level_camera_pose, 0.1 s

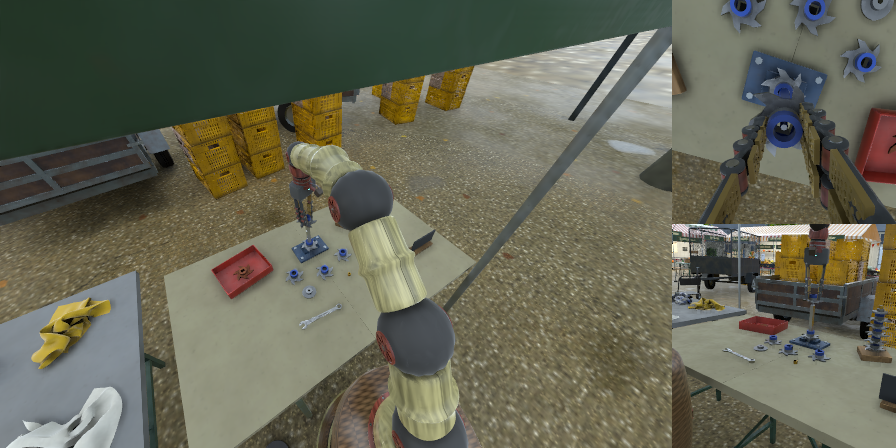R -120 643 673, -1 100 0, -59 0 -81, 32. Base. Camera 859, 0 71 70, 100 0 0
R470661418499600500441500419032 B500500500

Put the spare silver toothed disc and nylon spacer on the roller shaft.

R470665418499600500441500419001
